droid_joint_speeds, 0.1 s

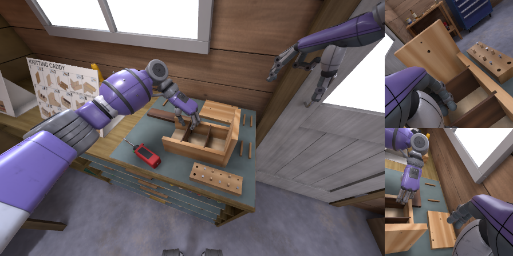R joints 99 70 -42 119 94 -86 12, 442 -243 336, 1 0 -100, 82 57 0, 92, tips 14 -7 124, 24 100 125, 6 100 125, -10 41 66. L joints 90 22 -61 70 100 -85 -69, 518 19 111, -4 -6 -100, 35 93 -7, 24, tips 15 -27 124, 24 -66 125, 7 -67 125, -10 -40 66. Torso joints 441. Base. Head 0 49. Camera 160 0 501, 66 0 -75, 0 -100 0

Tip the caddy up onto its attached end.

[0.02, 0.00, 0.01, 0.00, 0.01, -0.02, 0.01, 0.04, 0.000, 0.000, 0.000, 0.000, 0.000, 0.000, 0.000, 0.000, 0.000, 0.000, 0.000, 0.000, 0.26, 0.10, -0.22, 0.12, 0.27, 0.05, 0.13, 0.75, 0.000, 0.000, 0.000, 0.000, 0.000, 0.000, 0.000, 0.000, 0.000, 0.000, 0.000, 0.000, -0.005, 0.000, 0.000, 0.00, 0.00, 0.00]
